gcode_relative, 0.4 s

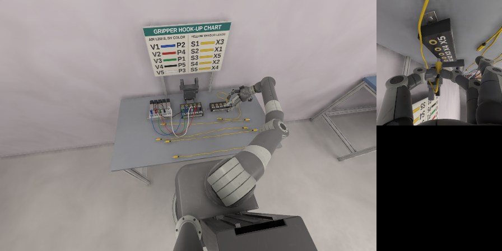R 687 -275 947, 25 71 -66, -93 35 2, 5, tips 0 -17 159, 30 93 177, 0 11 161, -30 93 177. Base. Camera 7 146 1763, 51 -8 -86, -15 -99 0

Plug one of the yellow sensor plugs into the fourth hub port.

G91 G1 X2.5 Y5.9 Z-16.8 A1.4 B0.0 C-0.5 S0.0
M100 (thumb) 0.0 -2.6 2.0
M100 (index) 0.0 1.2 -0.9
M100 (middle) 0.0 4.0 3.5
